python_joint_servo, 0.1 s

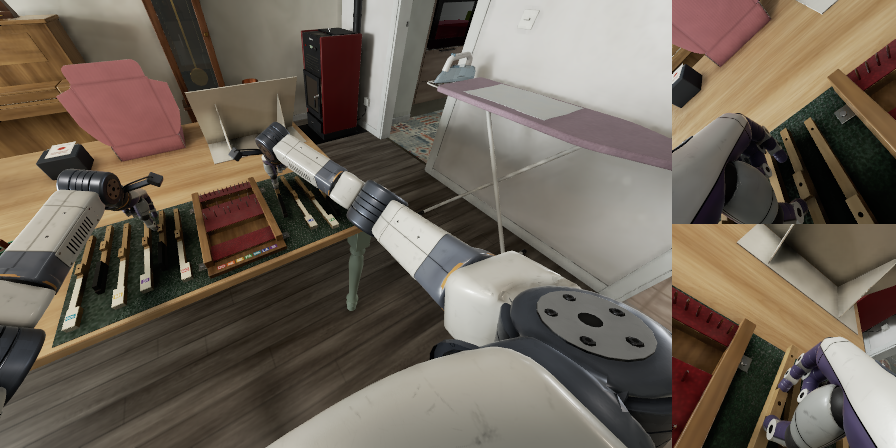R joints 68 13 -47 47 28 -67 32, 796 -181 823, 2 0 -100, 99 -14 2, 15, tips 15 25 124, 15 68 125, 7 44 69, -10 40 61, -21 39 55. L joints 71 16 -55 44 42 -60 23, 799 184 816, 1 0 -100, -100 2 -1, 27, tips 15 -18 124, 15 -76 125, 6 -43 75, -10 -40 66, -22 -39 60. Torso joints 587. Base. Camera 121 -40 1300, 60 -34 -72, -49 -87 0
right.servo_j([1.188, 0.218, -0.812, 0.814, 0.491, -1.165, 0.562])
right.gripper.move(0.015)
right.move_thumb(0.015, 0.025, 0.124)
right.move_index(0.015, 0.068, 0.125)
right.move_middle(0.007, 0.044, 0.069)
right.move_ring(-0.010, 0.040, 0.061)
right.move_little(-0.021, 0.039, 0.055)
left.servo_j([1.236, 0.271, -0.958, 0.768, 0.734, -1.055, 0.397])
left.gripper.move(0.027)
left.move_thumb(0.015, -0.018, 0.124)
left.move_index(0.015, -0.076, 0.125)
left.move_middle(0.006, -0.043, 0.075)
left.move_ring(-0.010, -0.040, 0.066)
left.move_little(-0.022, -0.039, 0.060)
torso.move(0.587)
base.move(0.000, 0.000, 0.000)

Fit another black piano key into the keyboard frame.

right.servo_j([1.241, 0.179, -0.805, 0.827, 0.503, -1.229, 0.539])
right.gripper.move(0.001)
right.move_thumb(0.016, 0.033, 0.122)
right.move_index(0.016, 0.059, 0.123)
right.move_middle(0.007, 0.044, 0.066)
right.move_ring(-0.010, 0.040, 0.058)
right.move_little(-0.021, 0.039, 0.053)
left.servo_j([1.231, 0.265, -0.958, 0.753, 0.733, -1.042, 0.392])
left.gripper.move(0.028)
left.move_thumb(0.015, -0.017, 0.124)
left.move_middle(0.006, -0.044, 0.075)
left.move_ring(-0.010, -0.040, 0.065)
left.move_little(-0.021, -0.040, 0.059)
